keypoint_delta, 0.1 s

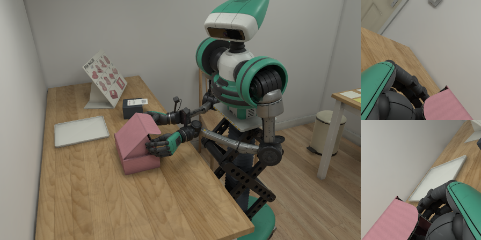R -208 642 1171, -75 14 -65, -66 -5 75, 29, tips 15 26 125, 21 71 126, 4 69 126, -12 69 122, -29 73 109. L -143 637 981, -99 13 -4, -3 6 100, 0, tips 15 -37 124, 22 -53 125, 4 -51 125, -13 -47 121, -26 -51 109. Base. Camera 1605, -1 47 88, 100 2 0

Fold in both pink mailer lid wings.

R519496517498500504504501497t500500500i500496500m500498499r500500500l501497500 L499501501501502501500502501t500489497i498511496m500503499r500500499l499499500 B500500500
